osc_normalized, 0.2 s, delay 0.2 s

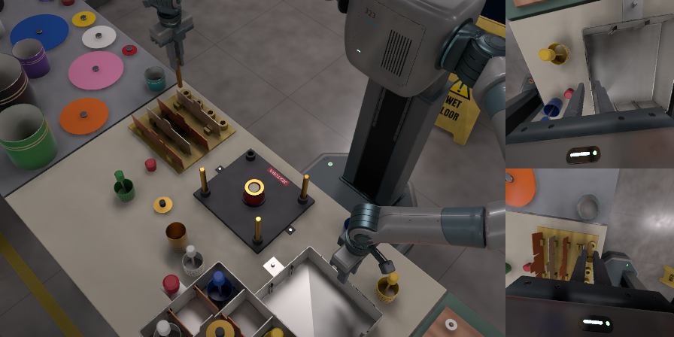R 411 -539 965, 1 0 -100, -100 0 -1, 15. L 554 286 910, 0 0 -100, 100 -4 0, 27. Base. Camera 1089 481 2111, -40 -40 -82, -71 70 1

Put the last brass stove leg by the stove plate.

[0.013, 0.295, 0.048, 0.000, 0.000, 0.000, 0.89, 0.002, 0.002, -0.002, 0.000, 0.000, 0.000, 0.58, 0.000, 0.000, 0.000]
